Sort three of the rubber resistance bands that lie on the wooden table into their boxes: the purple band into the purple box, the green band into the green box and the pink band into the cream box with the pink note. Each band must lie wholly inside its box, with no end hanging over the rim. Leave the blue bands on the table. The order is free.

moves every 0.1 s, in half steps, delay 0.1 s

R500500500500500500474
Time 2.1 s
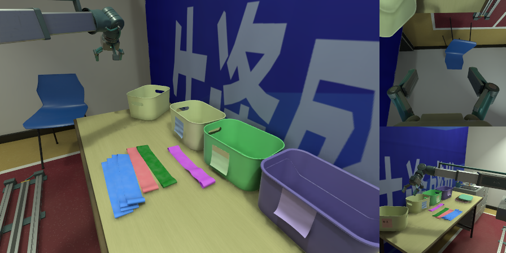C527 R401532498460572556418499442096e412493444

R507506490501498494500
R515514476504494486500
R526524457506488476500
R535532439507484468500
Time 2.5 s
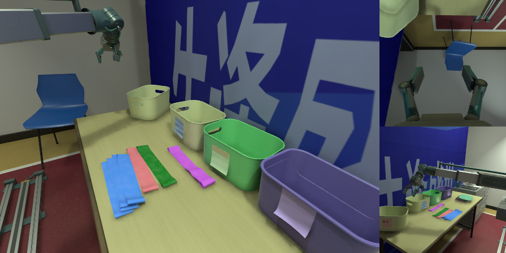C527 R403534495462574556420504440070e412494441

R540538428506480461500
R543542423506478457500
R545544422504476456500
R546544420504476456500
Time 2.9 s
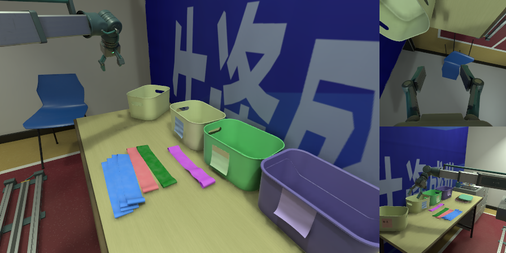C527 R410540483473579555430523432070e412497431

R548544421502476455500
R546544420501476457500
R545544422500476456500
R546544420500474456500
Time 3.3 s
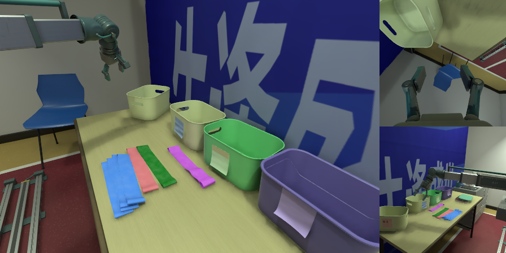C527 R417547471485583554447539425070e411501420

R546542420497474457500
R546542420495474456500
R546542420494474458500
R546544420492474457500
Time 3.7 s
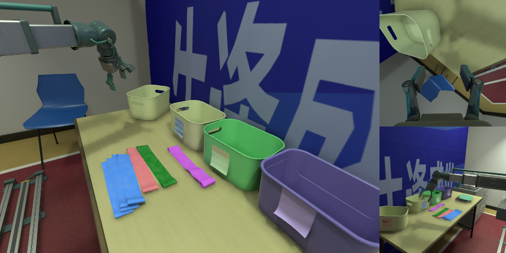C527 R424554458497586551469548418070e411505409

R546542420492472459500
R546542420490472458500
R546542420488472458500
R546544420487474459500
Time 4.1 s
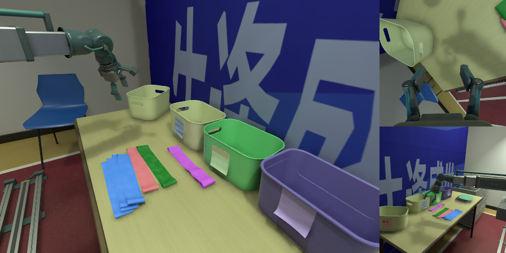C527 R432561446509588547493548413070e410510400

R545542422487474459500
R544542423485474460500
R544540423485474460500
R544540423482472462500
